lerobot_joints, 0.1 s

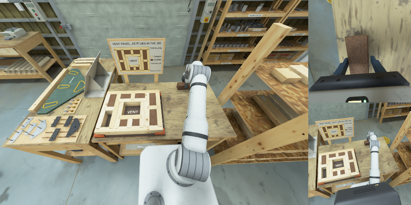R joints 15 67 56 0 45 71, 791 -198 54, 19 -5 -98, -98 -7 -19, 67. Torso joints 605. Base. Head -2 52. Camera -2 147 779, 62 -2 -79, -4 -100 0
{"j1.pos": 15.1, "j2.pos": 67.2, "j3.pos": 56.4, "j4.pos": -0.1, "j5.pos": 44.7, "j6.pos": 71.2, "grip.pos": 61, "t1.pos": 605.1, "forward.pos": 0.0, "left.pos": 0.0, "turn_left.pos": 0.0, "pan.pos": -2.1, "tilt.pos": 52.0}

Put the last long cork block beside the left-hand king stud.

{"j1.pos": 15.2, "j2.pos": 71.6, "j3.pos": 45.7, "j4.pos": 0.2, "j5.pos": 56.8, "j6.pos": 70.9, "grip.pos": 61, "t1.pos": 605.1, "forward.pos": -0.1, "left.pos": 0.0, "turn_left.pos": 0.0, "pan.pos": -2.1, "tilt.pos": 51.8}
